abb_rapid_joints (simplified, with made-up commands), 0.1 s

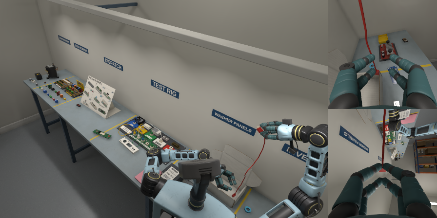R joints 119 35 -33 75 108 -105 -86, 388 -148 652, 39 77 -50, -89 45 -1, 0, tips 19 -7 131, 19 9 132, -19 5 130, -19 -5 130. L joints 65 33 -65 112 106 -53 44, 376 -102 218, -17 -87 -47, -95 28 -17, 30, tips 19 23 131, 19 -23 131, -19 -23 131, -19 23 131. Torso joints 706. Base. Camera -457 -98 1219, 72 40 -57, 51 -86 5
T_ROB_R: MoveAbsJ [119.2,35.3,-32.6,75.1,108.5,-104.6,-85.6], v10, fine, tool0;
T_ROB_R: g_MoveTo 0.0;
T_ROB_R: Set_thumb [18.8,-7.5,131.2];
T_ROB_R: Set_index [18.6,8.7,132.2];
T_ROB_R: Set_middle [-18.6,4.7,130.1];
T_ROB_R: Set_ring [-18.6,-4.7,130.1];
T_ROB_L: MoveAbsJ [65.0,32.5,-65.4,112.1,105.9,-52.7,43.7], v10, fine, tool0;
T_ROB_L: g_MoveTo 29.8;
T_ROB_L: Set_thumb [18.9,22.7,130.9];
T_ROB_L: Set_index [18.6,-23.3,130.9];
T_ROB_L: Set_middle [-18.6,-23.2,130.9];
T_ROB_L: Set_ring [-18.6,23.2,131.1];
Set_torso [706.0];
Set_base [0.0,0.0,0.0];

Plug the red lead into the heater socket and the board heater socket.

T_ROB_R: MoveAbsJ [120.1,33.8,-31.6,83.1,110.3,-102.5,-75.8], v400, fine, tool0;
T_ROB_R: Set_thumb [18.8,19.0,114.5];
T_ROB_R: Set_index [18.6,-30.6,103.0];
T_ROB_R: Set_middle [-18.6,-29.3,104.4];
T_ROB_R: Set_ring [-18.6,29.1,104.5];
T_ROB_L: MoveAbsJ [64.6,34.8,-66.9,111.0,111.0,-63.1,39.2], v200, fine, tool0;
T_ROB_L: Set_index [18.6,-23.4,130.8];
T_ROB_L: Set_middle [-18.6,-23.3,130.9];
T_ROB_L: Set_ring [-18.6,23.2,131.0];
Set_base [-0.1,0.2,0.0];
